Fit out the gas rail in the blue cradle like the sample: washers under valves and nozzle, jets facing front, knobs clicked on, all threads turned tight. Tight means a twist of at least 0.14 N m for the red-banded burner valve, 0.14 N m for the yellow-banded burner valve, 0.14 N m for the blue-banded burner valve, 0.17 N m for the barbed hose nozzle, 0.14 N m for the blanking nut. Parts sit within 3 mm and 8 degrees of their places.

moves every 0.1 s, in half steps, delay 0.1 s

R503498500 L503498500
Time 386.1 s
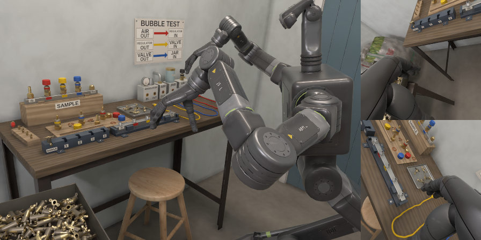C520 R524559567500600500402500520096t515488623i521606624m504606625r487607622l472604602e589542623 L498577452500600500598500480096t515512623i521394624m504394625r487393622l472396602e542563378

B502501496
B508504487
B516509473
B524513459
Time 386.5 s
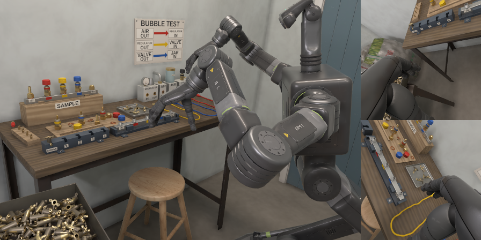C520 R524559570500600500403500523096t515488623i521606624m504606625r487607622l472604602e590542623 L495577456499600500597501477096t515512623i521394624m504394625r487393622l472396602e535563380

B531517446
B537519436
B542521428
B545522423
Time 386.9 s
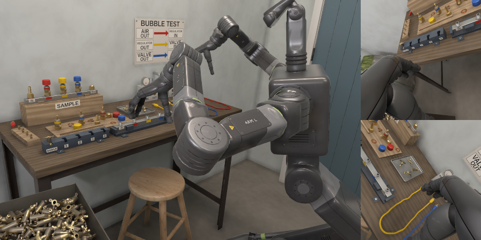C520 R523559582500600500408500540096t515488623i521606624m504606625r487607622l472604602e598542623 L474577474500600500592500461096t515512623i521394624m504394625r487393622l472396602e501563393

B547523421
B547523421
B546522423
B542521428
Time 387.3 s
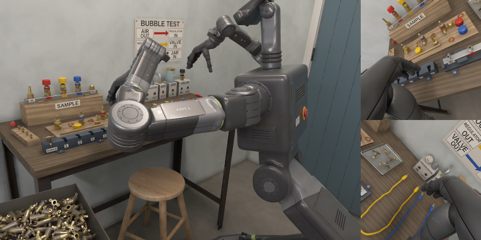C520 R525559597500600500419500559096t515488623i521606624m504606625r487607622l472604602e607542621 L453577504500600500581500441096t515512623i521394624m504394625r487393622l472396602e462563419

B537519436
B531516447
R506496498 B524513458
B516509472
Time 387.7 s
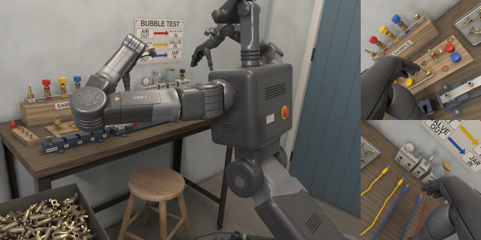C520 R528559608500600500430500571096t515488623i521606624m504606625r487607622l472604602e614542618 L443577527500600500570500429096t515512623i521394624m504394625r487393622l472396602e438563441

B508504486
L503496498
hold
hold
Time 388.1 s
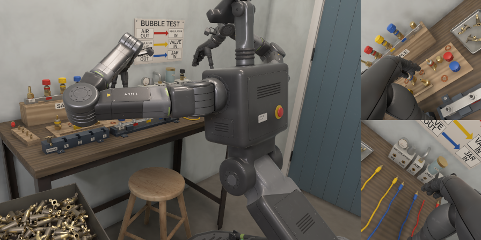C520 R530559610500600500432500573096t515488623i521606624m504606625r487607622l472604602e615542617 L442577530500600500569500427096t515512623i521394624m504394625r487393622l472396602e435563445

hold
hold
hold
hold
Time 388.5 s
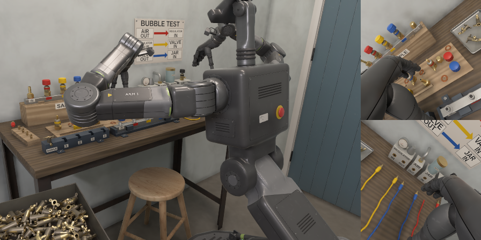C520 R529559610500600500432500573096t515488623i521606624m504606625r487607622l472604602e615542617 L442577531500600500569500427096t515512623i521394624m504394625r487393622l472396602e435563445

hold
hold
Li499500500m500510500r500504501
Li497500500m500534493r500524499l501512505
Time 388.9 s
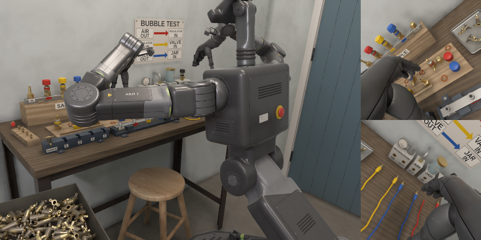C520 R529559610500600500432500573096t515488623i521606624m504606625r487607622l472604602e615542617 L442577531500600500569500427096t515512623i521394624m504396625r488394622l472396602e435563445

Li495500500m501555471r501558481l504543504
Li495500500m502550457r502560455l507563481
Lm502528461r503539449l506551456
Lm501508479l503523456
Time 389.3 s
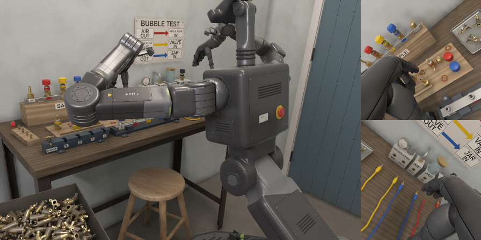C520 R529559610500600500432500573096t515488623i521606624m504606625r487607622l472604602e615542617 L442577531500600500569500427072t515512623i515395624m506455585r489459582l478459586e435563445

Lm501503492r501501488
Lm500500495r500500497l500499494
Lm500500496r500499496l500499497
L504498502
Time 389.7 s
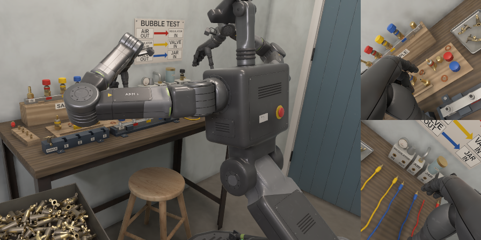C520 R529559610500600500432500573096t515488623i521606624m504606625r487607622l472604602e615542617 L442577531500600500569500427072t515512623i515395624m506457575r490460568l479462562e435563445

L510496510499500496500r500500498
L520494520500498490500e494490522
L531490532500498487500e493480538
L541486542500496483500e491472549
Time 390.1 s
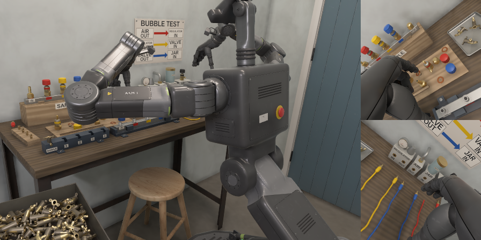C520 R529559610500600500432500573096t515488623i521606624m504606625r487607622l472604602e615542617 L445576534506600500569496428072t515512623i515395624m506457575r490460566l478461560e434561450

L553484551497494480500e493464565
L562480556494492479500e495452571
R502498499 L570474557491490482500e503434580
L576474555488486484500e511424589
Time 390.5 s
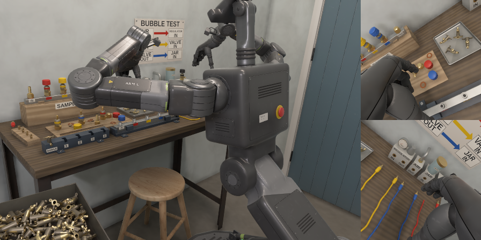C520 R529559610500600500432500573096t515488623i521606624m504606625r487607622l472604602e615542617 L458573546520598497571484432072t515512623i515395624m506457575r490460566l478461560e433551464

L578470551485480486500e520412584
L576468545484474492500e533404585
L570466540482468499500e547392577
L562466533482462506500e561388572
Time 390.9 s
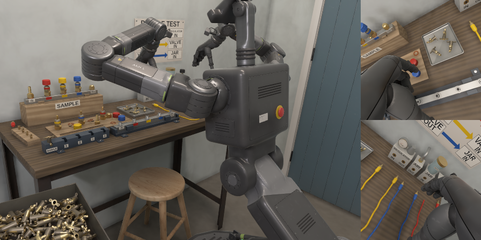C520 R529559610500600500432500573096t515488623i521606624m504606625r487607622l472604602e615542617 L473567555527596490581472448072t515512623i515395624m506457575r490460566l478461560e440532482

L552466526486458511500e573390561
L543466521489454516500e581394549
L532464516493450520500e589400539
L523462510497450522500e593410531
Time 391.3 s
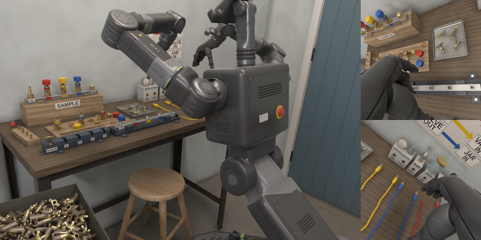C520 R530559610500600500432500573096t515488623i521606624m504606625r487607622l472604602e615542617 L482560561520597489595478479072t515512623i515395624m506457575r490460566l478461560e456509492

L516462508502452523500e591424522
L509462506505456524500e587434513
L505466504507462522500e576450511
L503470500508468517500e562462506
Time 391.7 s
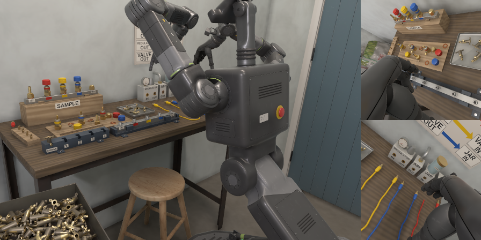C520 R530559610500600500432500573096t515488623i521606624m504606625r487607622l472604602e614542617 L484553563507600496599494510072t515512623i515395624m506457575r490460566l478461560e474496495

L502476499507476512500e548474504
L500484497504484509500e532484503
hold
L500496497501498502500
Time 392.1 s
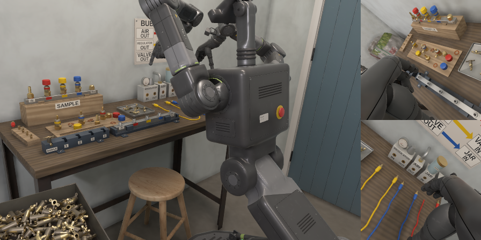C520 R530559610500600500432500573096t515488623i521606624m504606625r487607622l472604602e614542617 L484550563500600500597500523072t515512623i515395624m506457575r490460566l478461560e481492496

hold
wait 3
L499496496
hold
hold
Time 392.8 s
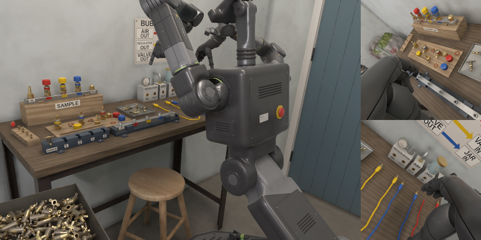C520 R530559610500600500432500573096t515488623i521606624m504606625r487607622l472604602e614542617 L484550563500600500597500523072t515512623i515395624m506457575r490460566l478461560e481492496

L501498494
hold
hold
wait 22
L488512494t500495502i500511502
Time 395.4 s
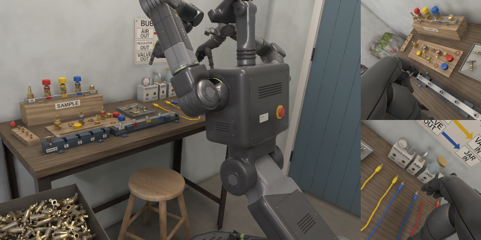C520 R530559610500600500432500573096t515488623i521606624m504606625r487607622l472604602e614542617 L484550563500600500597500523072t515512623i515395624m506457575r490460566l478461560e481492495

L473528490501502502500t500489502i500517500
L456548485t500489501i500516497
L446560481502504499500t500489500i500512490
L433576477t500491496i501511484e430542487
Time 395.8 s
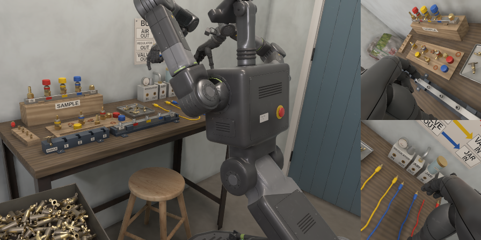C520 R530559610500600500432500573096t515488623i521606624m504606625r487607622l472604602e614542617 L476559561500600500598500521049t515500625i515414621m506457575r490460566l478461560e474495493

L424586475500504500500t500490490i501510487e424550485
L416594475500506500500t500488483i501510492e431550484
L414598472t501490486i501508498
L413600470501504502500t501489491i501504500
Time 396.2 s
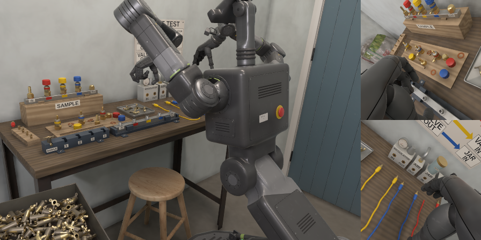C520 R529559610500600500432500573096t515488623i521606624m504606625r487607622l472604602e615542617 L460578556501600500598499518028t516485610i517428608m506457575r490460566l478461560e459505490

L413600470501506502500t500495499i501503499r500500499
L415594473500506500500t500487496i502514494m500500497r500500498l501500498e436574475
L421592474500504500500t500497499i500501500m500500499r500499500l501500500e432590473
L430580477501504502500m500500501e445580473
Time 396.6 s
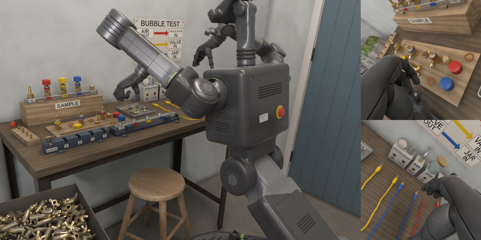C520 R530560610500600500432500573096t515488623i521606624m504606625r487607622l472604602e615542617 L443598551501600500599499514012t516474606i518437605m506457573r490460565l479461559e446519485

L441564481t500501500i499496502m500500501r500500501e460566477
L456548485501502502500t500500501i499497501m500500501e471554481
L469534488e478544484
L485516494t501501500e491522494
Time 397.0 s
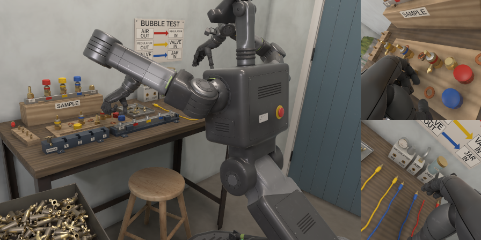C520 R529559610500600500432500573096t515488623i521606624m504606625r487607622l472604602e615542617 L433609548500600500599500513017t516476607i517431608m506457574r490460566l479461560e440531480

L495504496e498506501
hold
hold
hold
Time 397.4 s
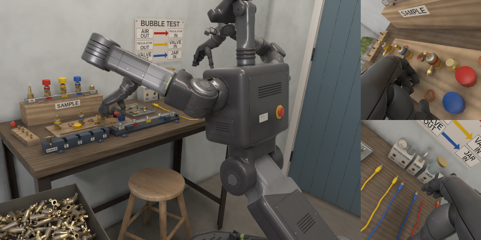C520 R530559610500600500432500573096t515488623i521606624m504606625r487607622l472604602e615542617 L432610548500600500599500513018t517476606i517430608m506457574r490460566l479461560e439531480

hold
L502510499499502498500
L504520499
L503524498
L502520499
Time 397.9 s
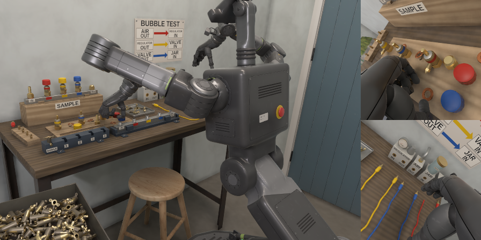C520 R529559610500600500432500573096t515488623i521606624m504606625r487607622l472604602e615542617 L432613548500600500599500512018t517476606i517430608m506457574r490460566l479461560e439533481

L500516497
L502512499
L502508499
hold
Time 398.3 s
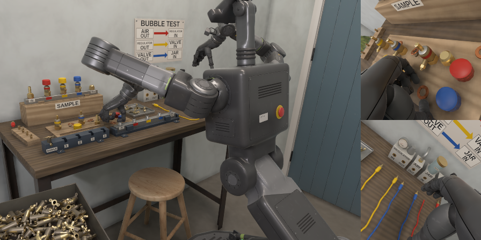C520 R529559610500600500432500573096t515488623i521606624m504606625r487607622l472604602e615542617 L432617548500600500599500512018t517476606i517430608m506457574r490460566l479461560e439535482

L500502497
hold
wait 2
Lt500495500i500504500
hold
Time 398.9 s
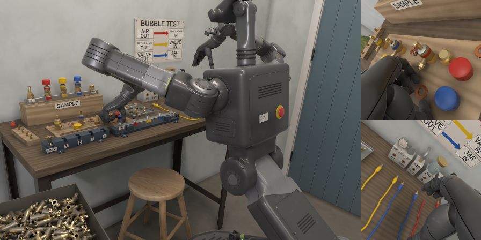C520 R530559610500600500432500573096t515488623i521606624m504606625r487607622l472604602e615542617 L432617548500600500599500512017t517476606i517431607m506457574r490460566l479461560e438535482

Li500504500
Lt500498500i500504501
Li500504501
Lt500498500i500504501
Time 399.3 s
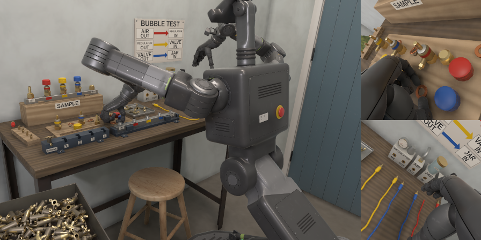C520 R529559610500600500432500573096t515488623i521606624m504606625r487607622l472604602e615542617 L432617548500600500599500512010t517471606i518436607m506457574r490460566l479461560e438535481

Lt500497500i500505500
Lt500496500
Lt500499499i500502499m500500499r500500499l500500499
Lt501497498i501504498m500500497r500500497l500500497
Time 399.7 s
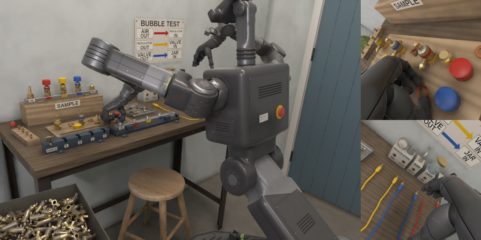C520 R530559610500600500432500573096t515488623i521606624m504606625r487607622l472604602e615542617 L432617548500600500599500512009t517471607i518437608m506457574r490460566l479461560e438535481

hold
Lt501496498i501505499m500500497r500500497l500500497
Lt500496498m500500497r500500497l500500497
hold
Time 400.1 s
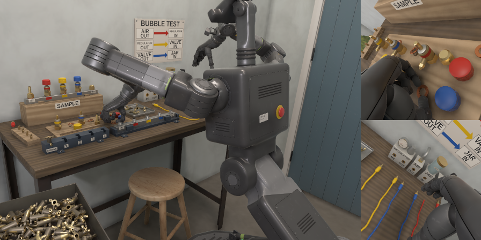C520 R530559610500600500432500573096t515488623i521606624m504606625r487607622l472604602e615542617 L432617548500600500599500512009t518471607i518437608m506457570r490460562l479461556e438535481

Lm500500497r500500497l501499498
L502496499
L502490499m500500497r500499498l500499498
L502484499
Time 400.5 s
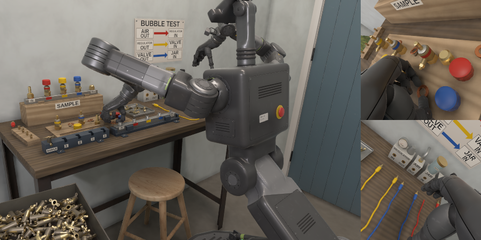C520 R529559610500600500432500573096t515488623i521606624m504606625r487607622l472604602e615542617 L432616548500600500599500512008t518470607i518437608m506457567r491460560l479460554e439535481

L500480497
L504472499m500499498r499499499l500499499
L512462499e508476497
L530456500500504500500
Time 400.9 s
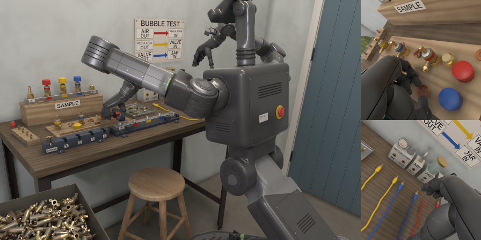C520 R529559610500600500432500573096t515488623i521606624m504606625r487607622l472604602e615542617 L433611548500600500599500512009t518470607i518437609m506456565r490459558l478459552e439532480

L557456500500506500500
L585464504500508500500
L605470504500510500500
L610482503500510500500e527472547
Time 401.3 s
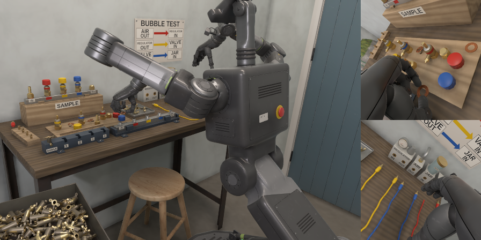C520 R530559610500600500432500573096t515488623i521606624m504606625r487607622l472604602e615542617 L449604548500600500600500506009t518470607i518437609m506456564r490459558l478459552e442527484

L601488502500508500500e528480551
L581494502500506500500e525488546
L563498501499506498500
L539498499
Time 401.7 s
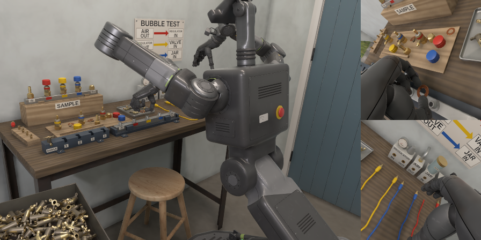C520 R530559610500600500432500573096t515488623i521606624m504606625r487607622l472604602e615542617 L466602549500600500600500501009t518470607i518437609m506456564r490459558l478459552e447523493

L519498498
hold
hold
hold
hold
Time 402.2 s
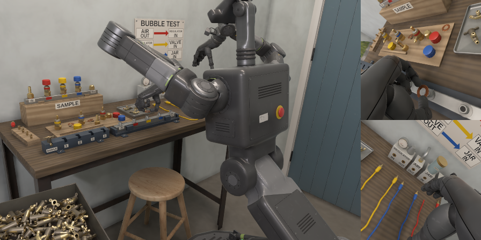C520 R530559610500600500432500573096t515488623i521606624m504606625r487607622l472604602e615542617 L469602549500600500600500501009t518470607i518437609m506456564r490459558l478459552e448523494

L496504495
L495510494
L498512494
L500512497
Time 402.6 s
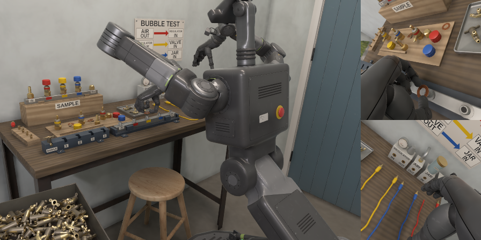C520 R530559610500600500432500573096t515488623i521606624m504606625r487607622l472604602e615542617 L468604549501600500600500501009t518470607i518437609m506456564r490459558l478459552e447524494

L499512498501500502500
L499510498
L502506496
L505504496
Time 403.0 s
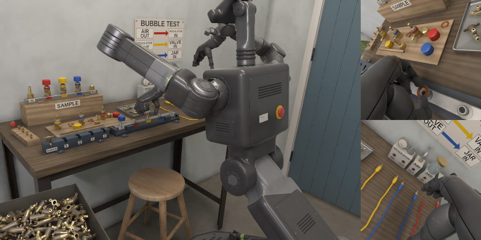C520 R530559610500600500432500573096t515488623i521606624m504606625r487607622l472604602e615542617 L468607549500600500600500501009t518470607i518437609m506456564r490459558l478459552e447525495

L500504497
L496504498
L496506498t499497499i501506497r500499499
L499506498
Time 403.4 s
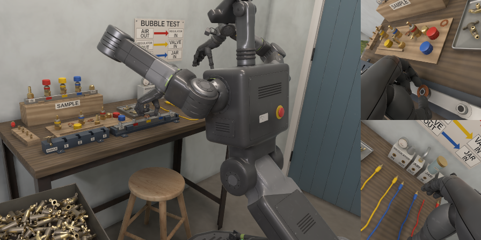C520 R530559610500600500432500573096t515488623i521606624m504606625r487607622l472604602e615542617 L468608549500600500600500501009t518470607i518437609m506456564r490458558l478459552e447526496

L500508497
L500506497t500497499i501504498
Lt500499499i500501499
L500500497t501500499i500499500
